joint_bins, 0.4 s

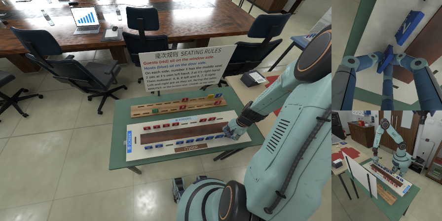R joints 31 31 127 13 15 -49, 300 -204 24, -1 -1 -100, 100 9 -1, 8, tips 0 -15 146, 7 7 145, -8 7 144. Torso joints 277. Base. Camera 43 205 719, 55 -4 -83, -7 -100 0

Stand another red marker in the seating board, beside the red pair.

128 125 128 126 131 130 48 128 123 128 136 131 129 121 130 130 128 128 128 128
